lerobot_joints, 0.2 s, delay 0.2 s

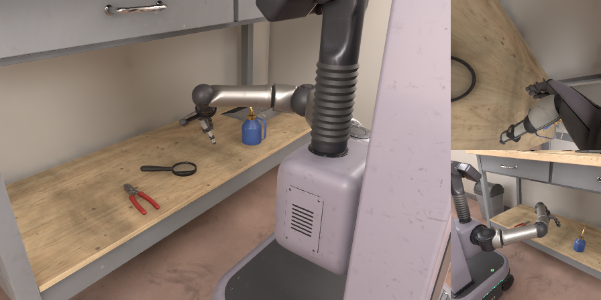R joints 98 46 84 84 -125 -91 64, 595 -263 103, -14 -25 -96, 86 -52 1, 81, tips 13 -11 103, 18 89 104, 4 89 105, -11 90 102. Torso joints 114. Camera -202 554 592, 60 -67 -43, -75 -66 -2
{"j1.pos": 98.1, "j2.pos": 45.5, "j3.pos": 84.2, "j4.pos": 84.4, "j5.pos": -125.1, "j6.pos": -90.8, "j7.pos": 63.6, "grip.pos": 100, "thumb_x.pos": 13.1, "thumb_y.pos": -11.1, "thumb_z.pos": 102.9, "index_x.pos": 18.0, "index_y.pos": 88.9, "index_z.pos": 104.1, "middle_x.pos": 3.7, "middle_y.pos": 89.3, "middle_z.pos": 105.1, "ring_x.pos": -10.7, "ring_y.pos": 90.5, "ring_z.pos": 102.4, "t1.pos": 114.3}

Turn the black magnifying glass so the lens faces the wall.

{"j1.pos": 96.0, "j2.pos": 33.6, "j3.pos": 83.8, "j4.pos": 72.4, "j5.pos": -123.1, "j6.pos": -98.8, "j7.pos": 81.4, "grip.pos": 100, "thumb_x.pos": 13.2, "thumb_y.pos": -11.0, "thumb_z.pos": 102.9, "index_x.pos": 18.1, "index_y.pos": 88.8, "index_z.pos": 103.7, "middle_x.pos": 3.8, "middle_y.pos": 89.5, "middle_z.pos": 105.1, "ring_x.pos": -10.6, "ring_y.pos": 90.4, "ring_z.pos": 102.5, "t1.pos": 114.2}
